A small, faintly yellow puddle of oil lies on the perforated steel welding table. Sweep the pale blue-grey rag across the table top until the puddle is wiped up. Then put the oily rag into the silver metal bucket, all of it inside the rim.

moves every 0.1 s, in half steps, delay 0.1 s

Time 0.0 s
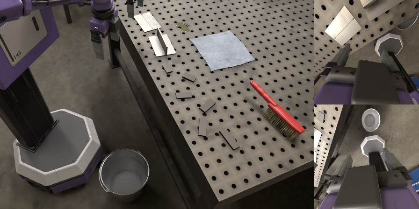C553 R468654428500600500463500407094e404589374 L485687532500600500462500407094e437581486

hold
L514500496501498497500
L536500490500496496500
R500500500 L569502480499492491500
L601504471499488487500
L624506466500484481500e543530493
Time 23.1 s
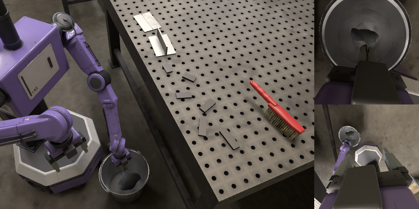C553 R441707349500600500427500432094e361649328 L473854404512598483419500442008e446734462

R501550502e498552501 L500550500e503550501
R500550500e498552501 L500550500e503550501
R500550500e498552501 L500550500e503550501
R498552501e497552499 L500552500e500552500
R500552500e498552501 L500552500e502550499
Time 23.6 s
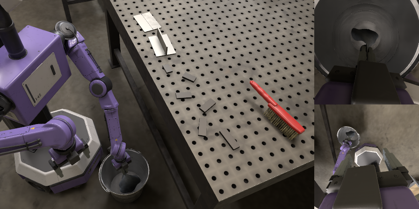C553 R442718349500600500427500432094e361661328 L473865404512598483419500442008e446745462

R500548500e498552501 L500548500e509544499
R500538500e499548503 L500538500e517532497
R500528500e498536501 L503528501e513522499
R500516500 L500516500e506514499
hold
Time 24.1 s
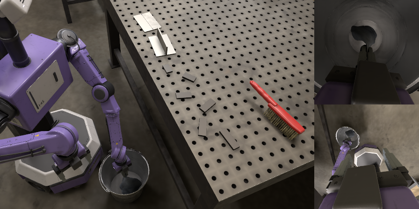C553 R442727349500600500427500432094e360671328 L473874404512598483419500442008e448754462

hold
hold
hold
L500500500500500500540
L500500500500500500540
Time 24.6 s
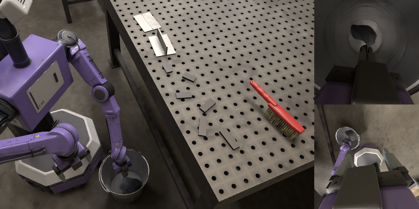C553 R442727349500600500427500432094e360672328 L473875404512598483419500442010e448755462

L500500500500500500535
hold
hold
hold
L500488500
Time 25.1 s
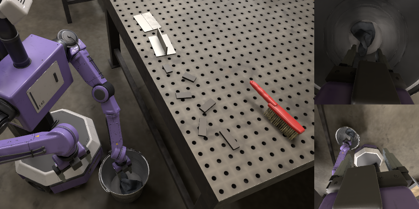C553 R441727349500600500427500432094e360672328 L473874404512598483419500442060e448755462

L500468500
L499438498
L496408498
L492386498e554368485
L486374499e547364493
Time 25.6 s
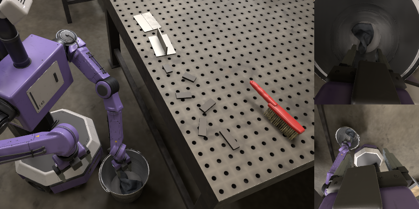C553 R442727349500600500427500432094e360672328 L473863403513598483419500442060e454743459

L479378496e533376497
L474392492e527400510
L476412491e519426512
L479432492e514450512
L484454493e508462505
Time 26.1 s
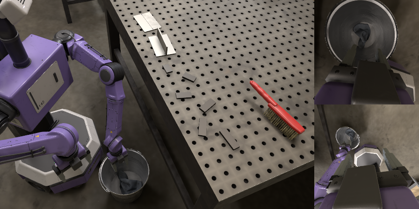C553 R441727349500600500427500432094e360672328 L469840402513598483419500442060e462718459

hold
hold
hold
hold
hold
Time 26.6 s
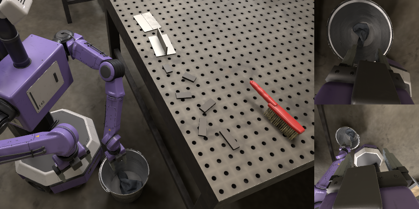C553 R442727349500600500427500432094e360672328 L468836402512598483419500442060e462713459

hold
hold
hold
hold
hold
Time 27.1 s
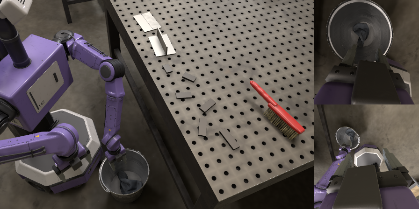C553 R442727349500600500427500432094e360672328 L468836402512598483419500442060e462713459

hold
hold
hold
hold
hold
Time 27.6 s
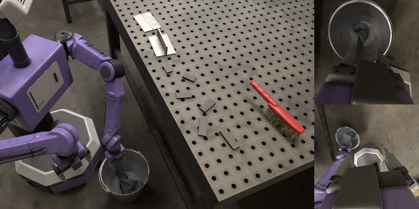C553 R442727349500600500427500432094e360672328 L468836402512598483419500442060e462713459

hold
hold
hold
hold
hold
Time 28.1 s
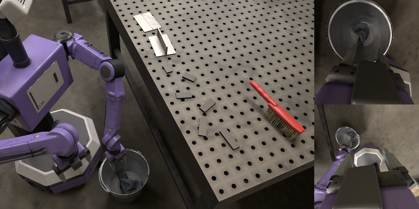C553 R442727349500600500427500432094e360672328 L468836402512598483419500442060e462713459

done
